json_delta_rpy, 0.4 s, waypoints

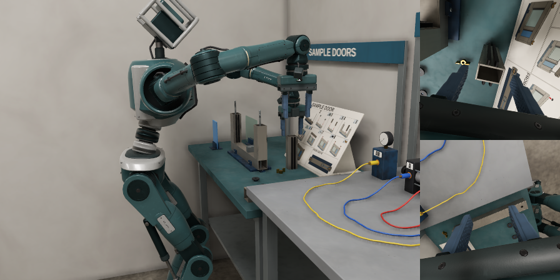R 460 -401 332, 0 0 -100, -100 0 0, 59. L 580 82 165, 0 0 -100, 99 12 0, 68. Base. Camera 101 -1625 546, 7 97 -22, 100 -8 -4

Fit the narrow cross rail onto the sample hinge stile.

{"right": {"position": {"x": -0.2, "y": 0.0, "z": 0.1}}, "left": {"position": {"x": 0.5, "y": -0.1, "z": -31.2}, "rotation": {"roll": 0.0, "pitch": -0.1, "yaw": 0.0}}, "base": {"forward": -0.2, "left": -0.3, "turn_left": 0.0}}
